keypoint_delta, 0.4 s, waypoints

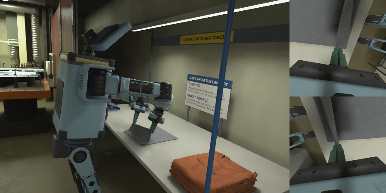R 77 510 1311, -29 94 -17, 82 34 47, 3. L -50 508 1530, -22 93 -28, -82 -33 -47, 3. Base. Camera 1404, 1 20 98, 100 -6 0

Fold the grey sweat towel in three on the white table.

R542542525484490490475491485 L542541524484491493476492488 B500500500
